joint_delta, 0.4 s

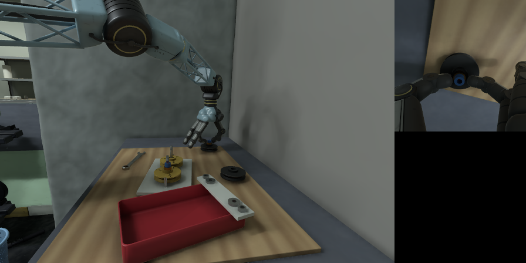R joints -16 81 51 45 -54 71 -144, 833 495 56, 0 0 -100, -96 -27 0, 26, tips 0 -26 158, 30 111 168, 0 23 160, -30 113 167. Torso joints 541. Camera 629 -373 299, 16 96 -21, 99 -16 2

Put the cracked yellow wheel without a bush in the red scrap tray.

R532447494585516487588509t500496500i500509493m500505500r500512491
